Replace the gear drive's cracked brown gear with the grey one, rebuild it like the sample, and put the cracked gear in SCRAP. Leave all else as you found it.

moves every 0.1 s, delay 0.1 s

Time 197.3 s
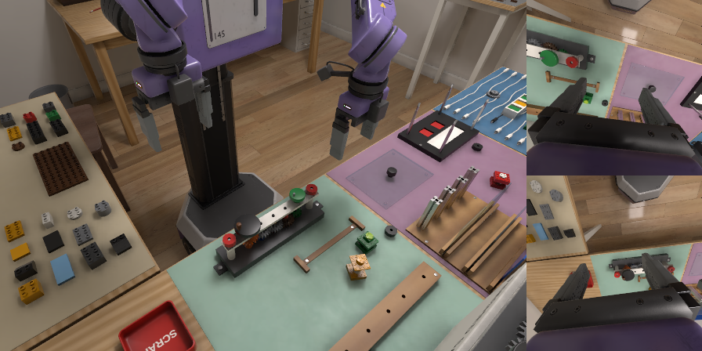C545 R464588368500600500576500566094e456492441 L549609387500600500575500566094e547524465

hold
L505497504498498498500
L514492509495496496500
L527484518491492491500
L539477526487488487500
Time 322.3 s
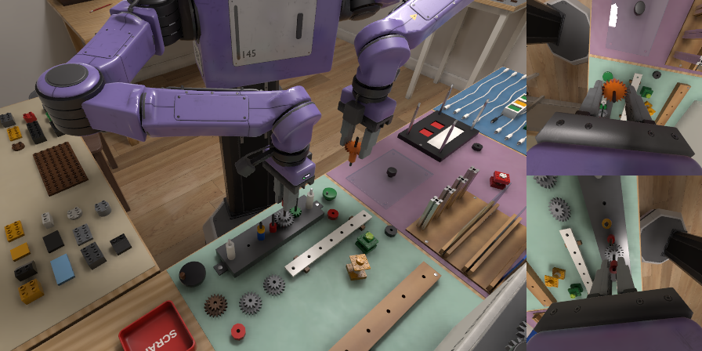C545 R512628361500600500439500579015e429566362 L550610385500600500561500421042e612525433

hold
hold
hold
hold
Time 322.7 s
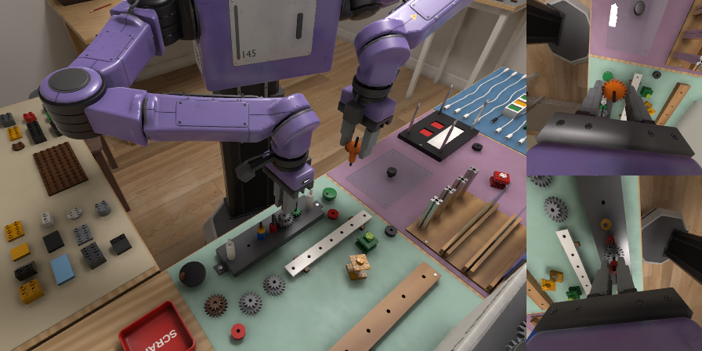C545 R512630361500600500439500580015e429567362 L550610385500600500561500421042e612525433

R500508500
R500516500
R500519500
R500517499
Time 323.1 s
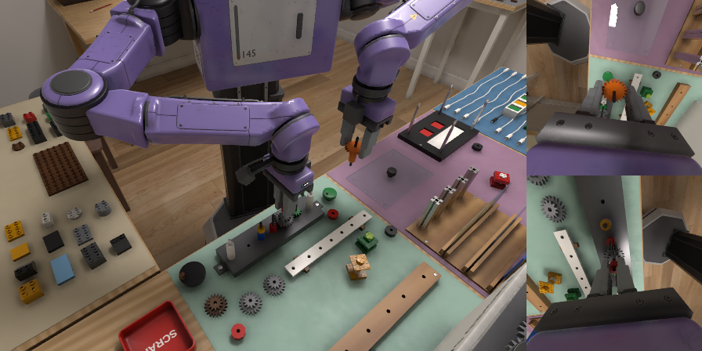C545 R512633361500600500439500580015e429569362 L550610385500600500561500421042e612525433

R500511500
R500506500499500500500
hold
hold
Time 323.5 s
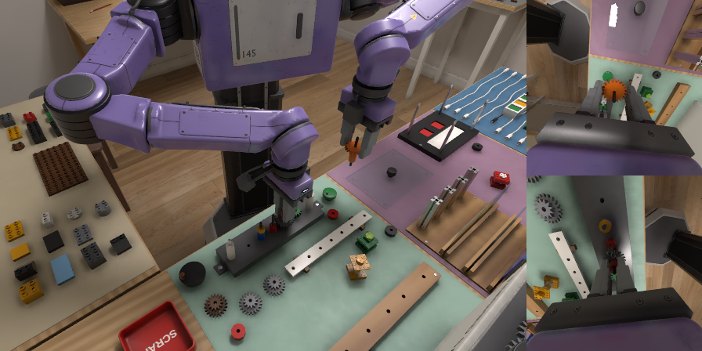C545 R512636361500600500439500580015e429570363 L550610385500600500561500421042e612525433

hold
R500501500500500500513
hold
hold
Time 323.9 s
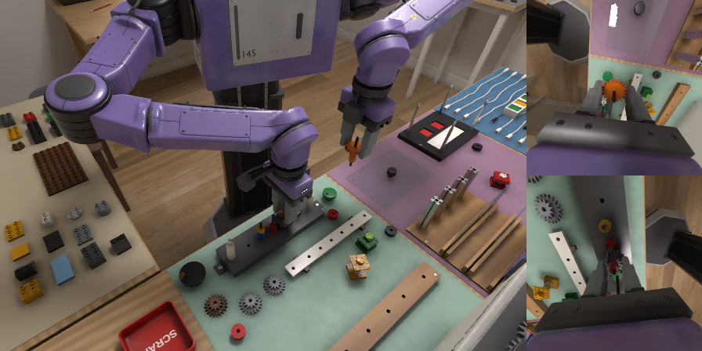C545 R512636361500600500439500580028e429570363 L550610385500600500561501421042e612525433

hold
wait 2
R500492500e499499500
R500483500e499493499
R500471500e497489499
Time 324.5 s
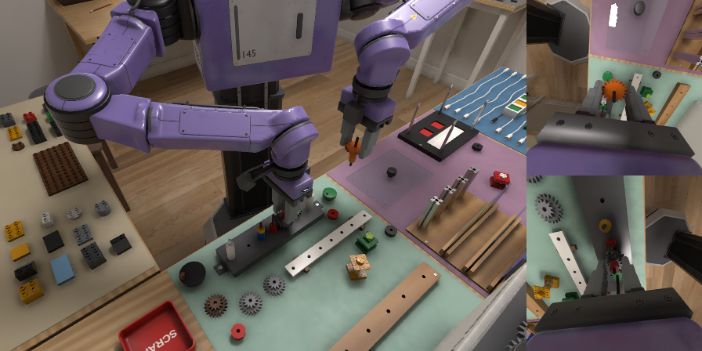C545 R513634361500600500439500580028e429569363 L550610385500600500561501421042e612525433

R499465498500500500532
R493465484500499500500
R487470468501498500486
R480481451
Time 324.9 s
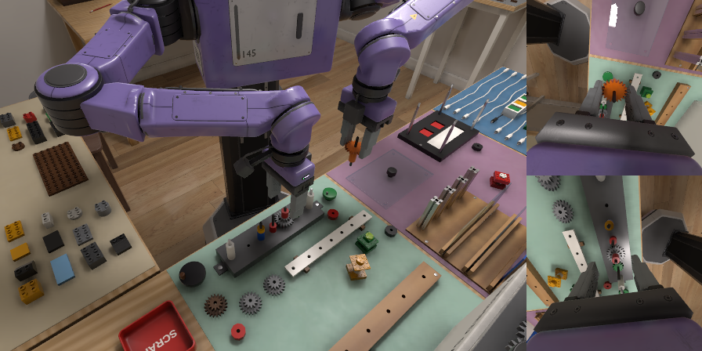C545 R510623355500600500438500579039e427564362 L550610385500600500561500421042e612525433

R475490440501498500505e485500504
R472497434500498500500e490505503
R471501431499498500482e494506502
R471505431499497500500e498507501
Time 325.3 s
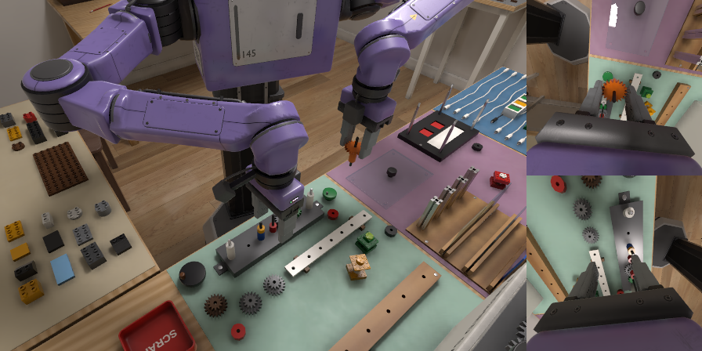C545 R503622337500600501437500578046e423564363 L550610385500600500561500421042e612525433

R472512434499497500514e502508500
R477529447e505515500
R484545463e507522501
R491551479e507525502
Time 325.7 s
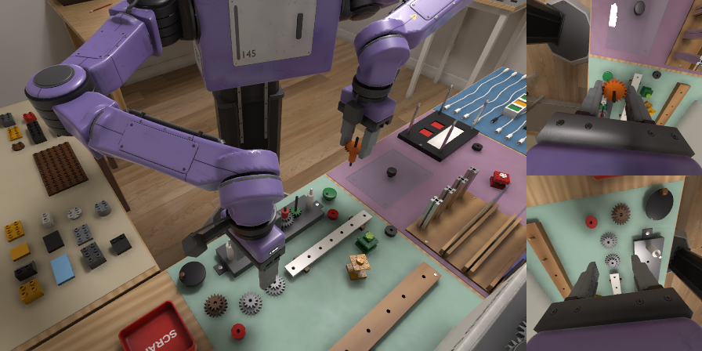C545 R496628319501600501435500576060e425568363 L550610385500600500561500421042e612525433

R496546490
R499532497
R500519500
hold
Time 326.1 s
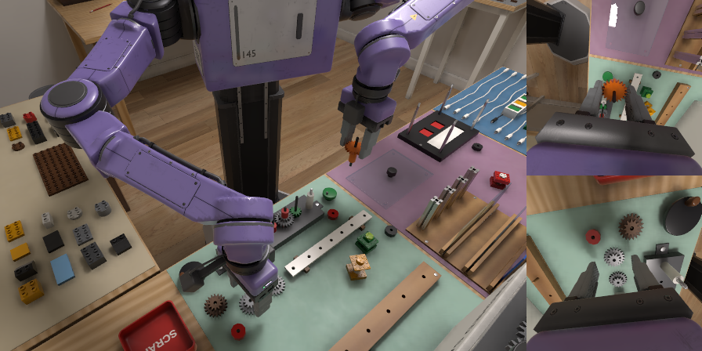C545 R495640317500600500435500576060e426574364 L550610385500600500561500421042e612525433

hold
hold
hold
hold
R500507500
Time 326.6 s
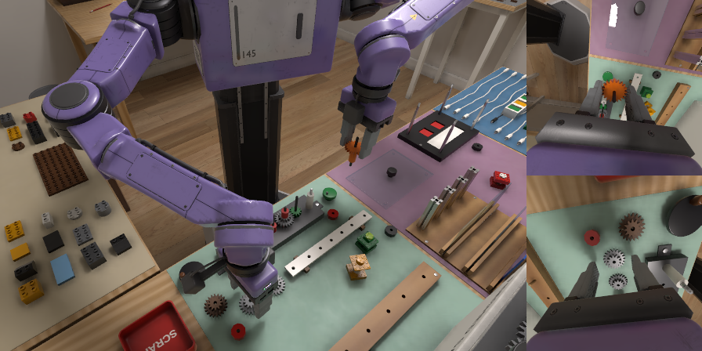C545 R495641317500600500435500576060e426574364 L550610385500600500561500421042e612525433

R500513500
R500519500
R500519500500500501500
R500514500
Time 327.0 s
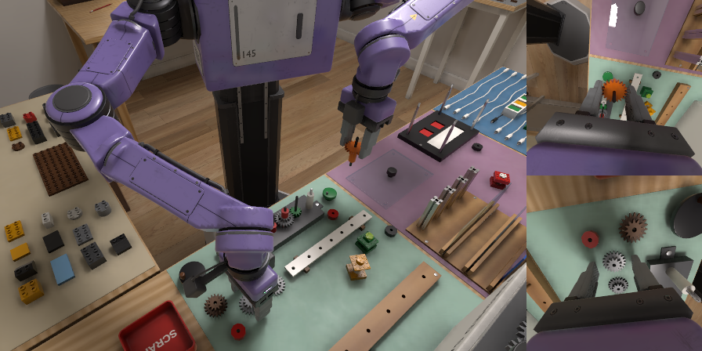C545 R495646317500600500435500576060e427576364 L550610385500600500561500421042e612525433

hold
hold
hold
hold
R500500500500500500460
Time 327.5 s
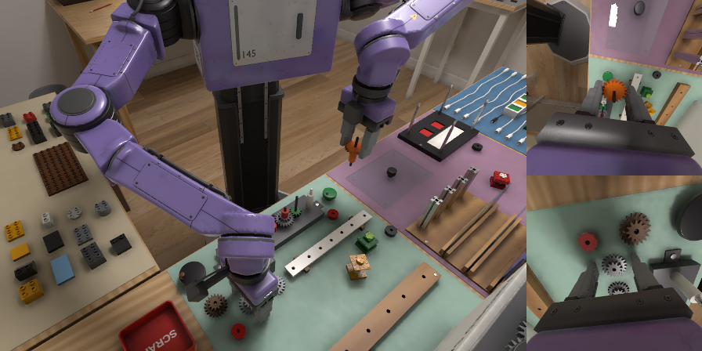C545 R495648317500600500435500576060e428576364 L550610385500600500561500421042e612525433

R500500500500500500460
R500500500500500500460
R500500500500500500490
R500500500500500500490
R500500500500500500490
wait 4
R500488500e498498500
R500476500e496492499
